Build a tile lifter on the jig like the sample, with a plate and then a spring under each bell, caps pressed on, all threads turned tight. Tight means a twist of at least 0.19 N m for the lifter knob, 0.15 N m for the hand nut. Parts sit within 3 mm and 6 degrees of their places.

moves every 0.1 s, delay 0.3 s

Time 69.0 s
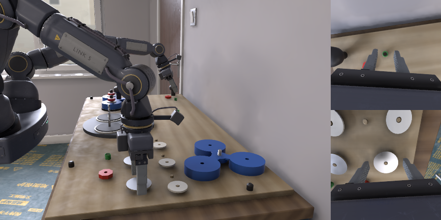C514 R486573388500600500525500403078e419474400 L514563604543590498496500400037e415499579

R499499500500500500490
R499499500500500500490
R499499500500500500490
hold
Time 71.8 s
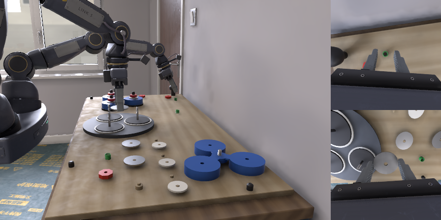C514 R461547470500600499524499403057e406452426 L514563604544590498496500400037e415499579

R494514515
R497512505
hold
hold
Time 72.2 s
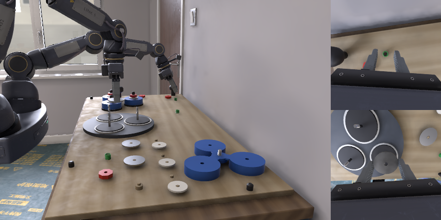C514 R457548483500600499525499403057e409453433 L514563604544590498496500400037e415499579

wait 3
R500499499
hold
hold
R499500499
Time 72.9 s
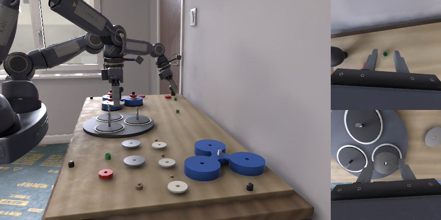C514 R457550484500600500525500403057e409453434 L514563604544590498496500400037e415499579

hold
R498500499
R492503497
R487507496
R485510495
R487511496
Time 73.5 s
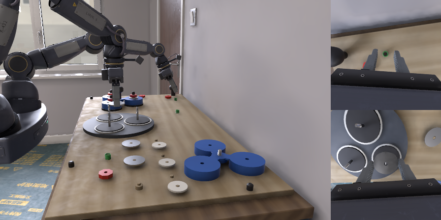C514 R456551484500600500525500403057e409453433 L514563604543590498496500400037e415499579

R491510497
R495508498
R497506499
R499505499
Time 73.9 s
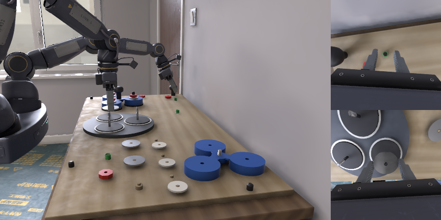C514 R451555482500600500525500403057e408453433 L514563604544590498496500400037e415499579

R499505500
R499505500
R499503499
R499501499
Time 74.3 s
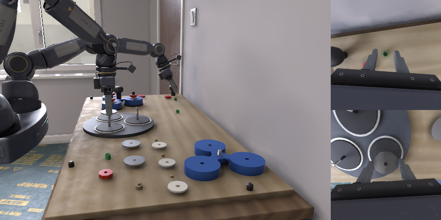C514 R450558482500600500525500403057e409453433 L514563604544590498496500400037e415499579

hold
hold
R499509500
R499519500
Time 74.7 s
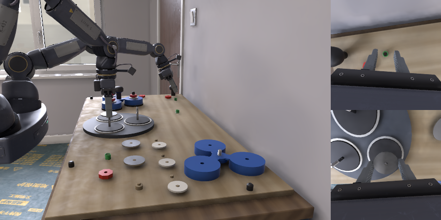C514 R450559482500600500524500403057e410454434 L514563604544590498496500400037e415499579

R499523499
R499521499e514509504
R499514499
R499506499500500500513
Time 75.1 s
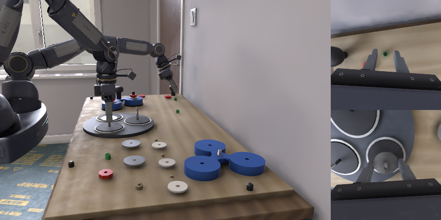C514 R450567482500600500525500403057e413456436 L514563604543590498496500400037e415499579

R499501499
hold
R500500500
hold
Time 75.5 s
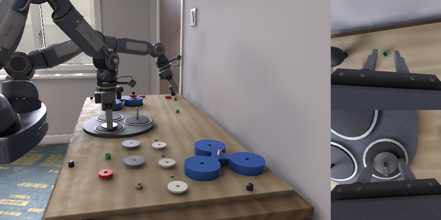C514 R450570482500600500525500403057e416457436 L514563604543590498496500400037e415499579

hold
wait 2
R499489498
R499478497
R501466495
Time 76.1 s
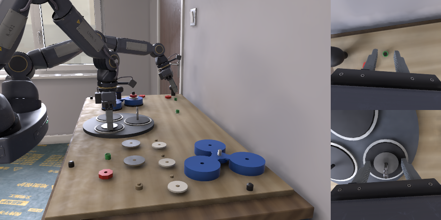C514 R450570482500600500525500403070e416458437 L514563604544590498496500400037e415499579

R504460490500500500508
R511466476
R516479462
R520492455
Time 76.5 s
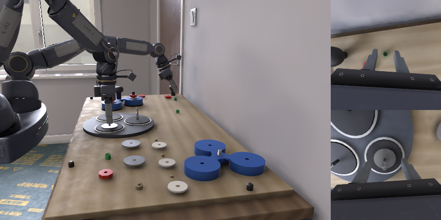C514 R451560480500600500525500403070e409453431 L514563604544590498496500400037e415499579

R521500453
R522504451
R521504452
R521503452
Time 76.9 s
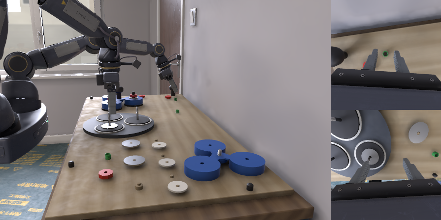C514 R458552464500600500524500403078e405452423 L514563604544590498496500400037e415499579

R521503451
R521504452500500499500
R521504453
R520506455
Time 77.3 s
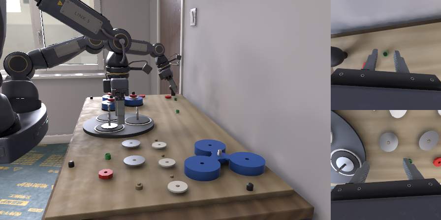C514 R468554443499600500525500403078e406455417 L514563604544590498496500400037e415499579

R517509461
R512515472
R506517485
R501512495
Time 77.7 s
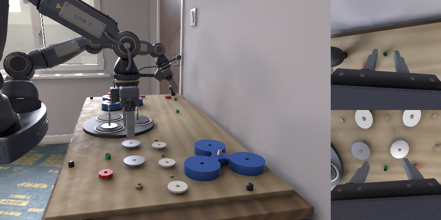C514 R478557422500600500525500403078e410460412 L514563604544590498496500400037e415499579

hold
hold
hold
hold
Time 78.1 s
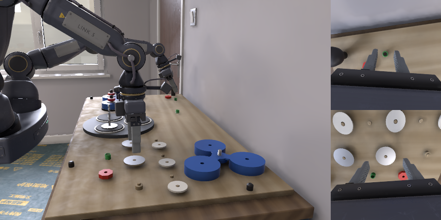C514 R480562418500600500524500403078e413462411 L514563604543590498496500400037e415499579

hold
hold
R499499501
hold
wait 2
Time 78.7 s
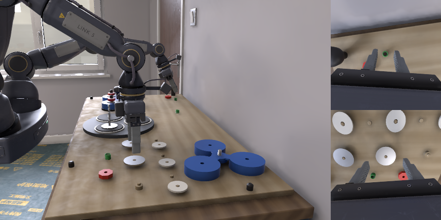C514 R480562418500600500524500403078e413462411 L514563604543590498496500400037e415499579

R499506500
R499513500
R499518499
R499519499
R499516500
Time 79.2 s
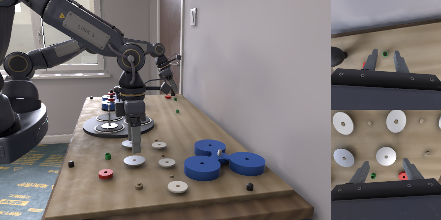C514 R480564418500600500525500403078e414463411 L514563604544590498496500400037e415499579

R499511500500500500460
R499507500500500500460
R499504500500500500460e503505497
hold
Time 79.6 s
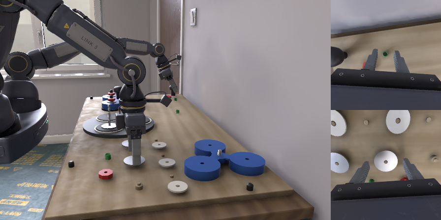C514 R480572418500600500525500403078e417466411 L514563604543590498496500400037e415499579

hold
R499499500500500500460
R499499500500500500490
R499499500500500500490
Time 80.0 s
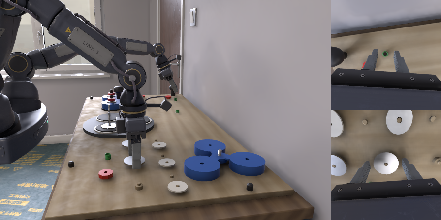C514 R480573418500600500524500403057e418467410 L514563604543590498496500400037e415499579

R499499500500500499490
hold
R499499500500500500500
hold
hold
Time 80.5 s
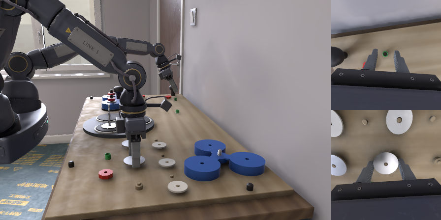C514 R480573418500600500524500403057e418467410 L514563604544590498496500400037e415499579

R499489501
R499478504
R499472515
R499473528
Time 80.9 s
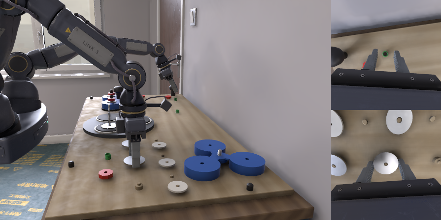C514 R480573418500600500524500403057e417466410 L514563604543590498496500400037e415499579

R499478541500499500500 L499499500
R499484548
R500487551500499500500
R499487551
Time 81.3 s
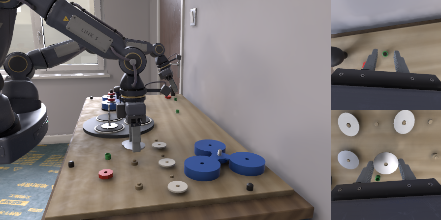C514 R480562426500600500525500403057e414461415 L514563604544590498496500400037e415499579

R499487552500498500500
R499488551
R499488551501499500500
R499488550501499500500
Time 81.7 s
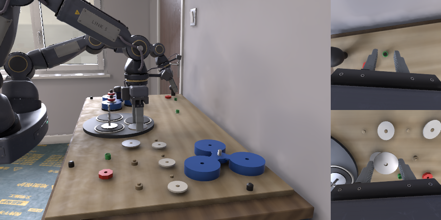C514 R480556451500600499527499404057e416460423 L514563604543590498496500400037e415499579

R499487552
R499488553500499500500
R499488552500498500500
R499488551
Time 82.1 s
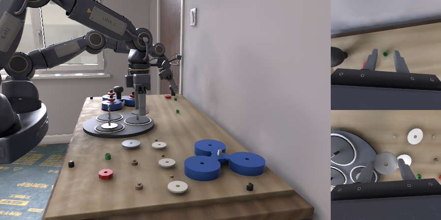C514 R480551471500600500528500404057e419461434 L514563604543590498496500400037e415499579

R500491549e511512528
R499496544500499499500
R499506530
R499513515501499500500
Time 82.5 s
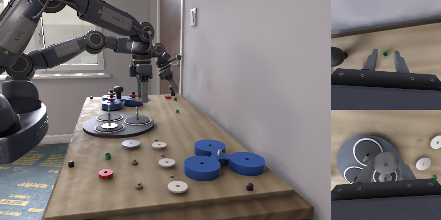C514 R480546496500600500530500405057e423464446 L514563604544590498496500400037e415499579

R500511505
hold
hold
hold
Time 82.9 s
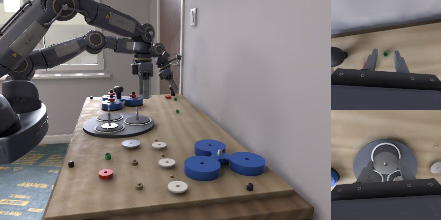C514 R480550505500600500531500405057e426468452 L514563604543590498496500400037e415499579

hold
hold
R499499498
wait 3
R493504497
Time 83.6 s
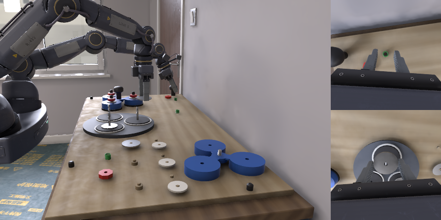C514 R480550505500600500531500405057e426468452 L514563604544590498496500400037e415499579

R487508495
R485510494
R486511495
R491510496
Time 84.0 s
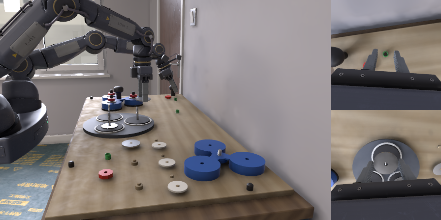C514 R477552504500600500531500405057e425467451 L514563604543590498496500400037e415499579

R495508498
R497506499
R499505499
R500505499
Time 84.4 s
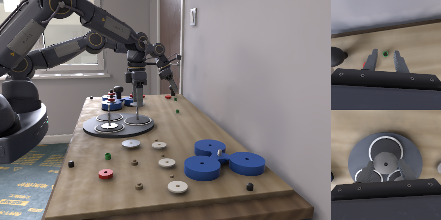C514 R474557502500600500531500405057e424466450 L514563604544590498496500400037e415499579

R499505499
R499503499
hold
hold
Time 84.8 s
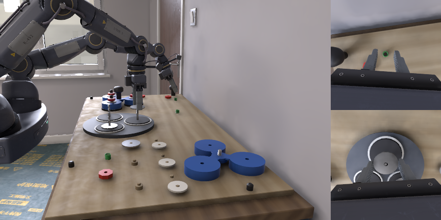C514 R473559502500600500531500405057e425466450 L514563604543590498496500400037e415499579

R499509499
R499519499
R499523499
R499520500
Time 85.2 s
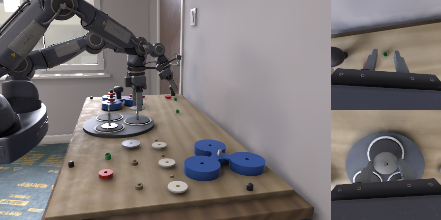C514 R473561502500600500531500405057e425467451 L514563604544590498496500400037e415499579

R499515499
R500506499500500500513
R499501499
R499500499
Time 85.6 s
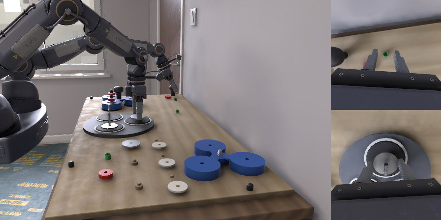C514 R474570502500600500531500405057e428470452 L514563604543590498496500400037e415499579

hold
hold
hold
hold
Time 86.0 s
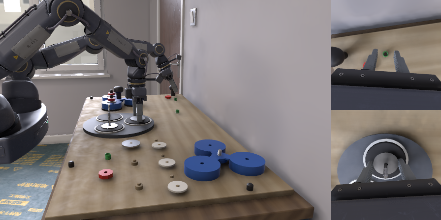C514 R474570502500600500531500405069e428471453 L514563604544590498496500400037e415499579

hold
R499490499
R499479498
R499467495
R499463489500500499508
R499467477
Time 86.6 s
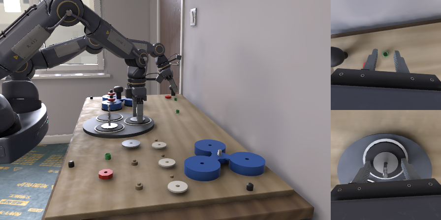C514 R473568502500600500531500405070e427469452 L514563604543590498496500400037e415499579

R499477464
R500490454
R500500451
R499504449
